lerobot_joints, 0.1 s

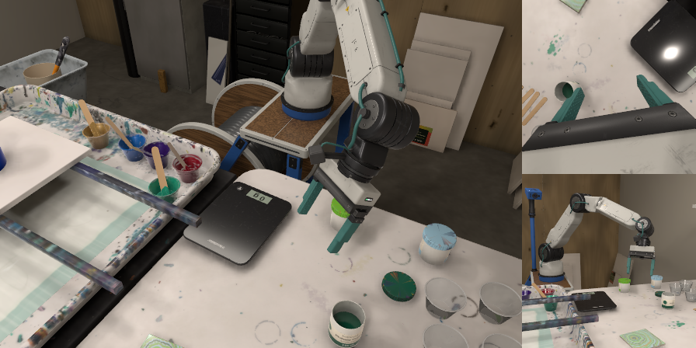R joints 57 37 74 -29 61 -100, 560 -709 147, -27 -38 -89, -82 57 0, 95. Camera 732 -1235 715, -38 67 -63, 87 49 1
{"j1.pos": 57.1, "j2.pos": 36.9, "j3.pos": 74.0, "j4.pos": -29.4, "j5.pos": 61.4, "j6.pos": -100.1, "grip.pos": 86}

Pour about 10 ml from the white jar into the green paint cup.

{"j1.pos": 54.9, "j2.pos": 42.1, "j3.pos": 68.6, "j4.pos": -32.2, "j5.pos": 59.0, "j6.pos": -102.0, "grip.pos": 86}
